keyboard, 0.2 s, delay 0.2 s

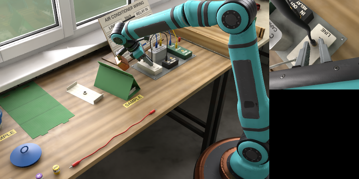R 79 831 1338, 64 76 11, 16 1 -99, 22. Base. Camera 885, 0 60 80, 100 0 0

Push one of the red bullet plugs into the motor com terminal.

> a19 r27 s10 k1 e2 j1
